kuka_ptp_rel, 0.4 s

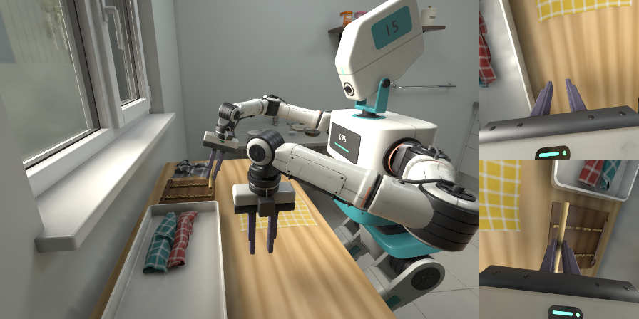R joints 106 24 -97 78 -90 82 -37, 601 -119 83, 30 0 -95, 95 2 30, 14. L joints 99 58 -85 95 -80 99 -50, 474 303 76, 1 -9 -100, -100 -1 -1, 32. Torso joints 212. Base. Camera 561 803 485, -7 -94 -34, -100 8 -1

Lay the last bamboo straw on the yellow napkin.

R: PTP_REL {A1 1.11, A2 0.25, A3 1.62, A4 11.26, A5 4.09, A6 4.25, A7 10.63}
R: GRIP(10.6)
